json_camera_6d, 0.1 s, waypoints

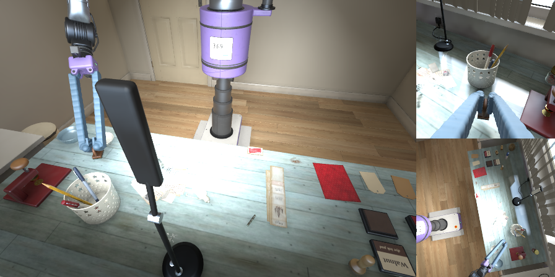R -391 20 662, 17 98 -10, -98 15 -15, 7. Camera 556, -1 -74 -68
{"arm": {"position": [-0.391, 0.020, 0.662], "rotation": [0.128, -0.120, -0.985, -0.977, 0.153, -0.146], "gripper": 0.007}}

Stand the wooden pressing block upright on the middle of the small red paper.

{"arm": {"position": [-0.371, 0.012, 0.655], "rotation": [0.128, -0.121, -0.984, -0.977, 0.152, -0.146], "gripper": 0.000}}
